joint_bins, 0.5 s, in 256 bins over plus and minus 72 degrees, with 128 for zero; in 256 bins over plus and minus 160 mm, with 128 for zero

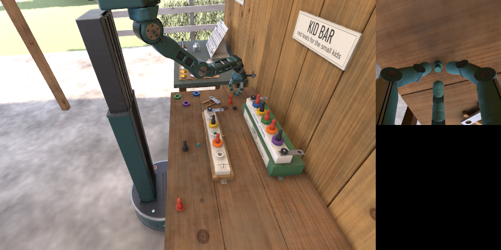R joints -24 40 52 12 -54 161, 597 252 40, -1 0 -100, -77 -63 1, 28, tips 0 -21 153, 19 11 152, -20 11 152. Torso joints 754. Base. Camera 155 -908 747, 5 77 -64, 99 -11 -5

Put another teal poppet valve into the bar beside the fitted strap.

128 129 121 129 134 125 18 128 135 128 124 125 128 132 125 128 128 128 128 128
